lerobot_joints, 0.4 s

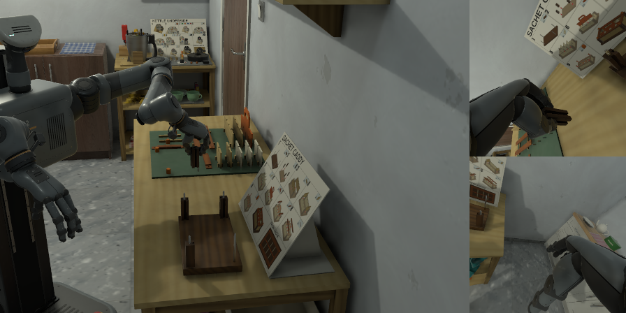R joints 25 65 5 124 62 -98 35, 535 -336 274, 0 0 -100, 100 0 0, 96, tips 17 -13 122, 29 106 123, 6 107 125, -18 107 121. L joints 69 87 -68 135 65 -113 100, 464 329 189, -28 26 -93, -67 -74 -1, 19, tips 17 -29 124, 25 -64 125, 6 -64 125, -14 -42 57. Torso joints 540. Base. Camera 1363 -1011 879, -45 80 -40, 87 49 2
{"right_j1.pos": 25.1, "right_j2.pos": 65.1, "right_j3.pos": 4.7, "right_j4.pos": 124.2, "right_j5.pos": 62.1, "right_j6.pos": -97.7, "right_j7.pos": 35.3, "right_grip.pos": 100, "right_thumb_x.pos": 16.8, "right_thumb_y.pos": -12.7, "right_thumb_z.pos": 121.9, "right_index_x.pos": 29.1, "right_index_y.pos": 106.0, "right_index_z.pos": 123.5, "right_middle_x.pos": 5.6, "right_middle_y.pos": 107.0, "right_middle_z.pos": 124.6, "right_ring_x.pos": -18.0, "right_ring_y.pos": 106.8, "right_ring_z.pos": 121.1, "left_j1.pos": 69.5, "left_j2.pos": 87.4, "left_j3.pos": -67.8, "left_j4.pos": 135.3, "left_j5.pos": 65.3, "left_j6.pos": -112.9, "left_j7.pos": 100.0, "left_grip.pos": 19, "left_thumb_x.pos": 16.9, "left_thumb_y.pos": -28.9, "left_thumb_z.pos": 123.7, "left_index_x.pos": 25.1, "left_index_y.pos": -64.2, "left_index_z.pos": 125.1, "left_middle_x.pos": 5.6, "left_middle_y.pos": -63.8, "left_middle_z.pos": 124.5, "left_ring_x.pos": -13.5, "left_ring_y.pos": -42.3, "left_ring_z.pos": 56.8, "t1.pos": 540.3, "forward.pos": 0.0, "left.pos": 0.0, "turn_left.pos": 0.0}

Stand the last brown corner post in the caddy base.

{"right_j1.pos": 25.1, "right_j2.pos": 65.1, "right_j3.pos": 4.7, "right_j4.pos": 124.1, "right_j5.pos": 62.1, "right_j6.pos": -97.7, "right_j7.pos": 35.2, "right_grip.pos": 100, "right_thumb_x.pos": 16.8, "right_thumb_y.pos": -12.7, "right_thumb_z.pos": 121.9, "right_index_x.pos": 29.1, "right_index_y.pos": 105.9, "right_index_z.pos": 123.5, "right_middle_x.pos": 5.6, "right_middle_y.pos": 107.0, "right_middle_z.pos": 124.6, "right_ring_x.pos": -18.0, "right_ring_y.pos": 106.8, "right_ring_z.pos": 121.1, "left_j1.pos": 73.1, "left_j2.pos": 79.5, "left_j3.pos": -69.9, "left_j4.pos": 132.1, "left_j5.pos": 55.2, "left_j6.pos": -101.0, "left_j7.pos": 80.2, "left_grip.pos": 4, "left_thumb_x.pos": 18.0, "left_thumb_y.pos": -42.2, "left_thumb_z.pos": 119.8, "left_index_x.pos": 24.0, "left_index_y.pos": -57.0, "left_index_z.pos": 123.2, "left_middle_x.pos": 5.6, "left_middle_y.pos": -57.8, "left_middle_z.pos": 122.4, "left_ring_x.pos": -13.3, "left_ring_y.pos": -41.5, "left_ring_z.pos": 57.3, "t1.pos": 540.1, "forward.pos": 0.0, "left.pos": 0.0, "turn_left.pos": 0.0}
